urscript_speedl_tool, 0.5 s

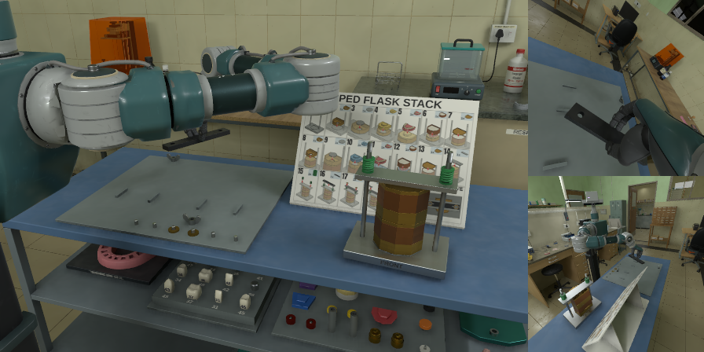R -180 374 1089, 0 100 0, -65 0 76, 24, tips 15 28 124, 24 67 125, 7 67 125, -10 42 56, -22 41 51. Base. Camera 1397, -1 41 91, 100 2 0

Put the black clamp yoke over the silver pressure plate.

speedl(in_tool([-0.066, -0.203, -0.072, 0.00, 0.00, 0.43]), a=5)
rq_move(229)
set_thumb([0.000, 0.000, 0.000])
set_index([0.000, 0.000, 0.000])
set_middle([0.000, 0.000, 0.000])
set_ring([0.000, 0.000, 0.000])
set_little([0.000, 0.000, 0.000])
set_base([0.000, 0.000, 0.000])
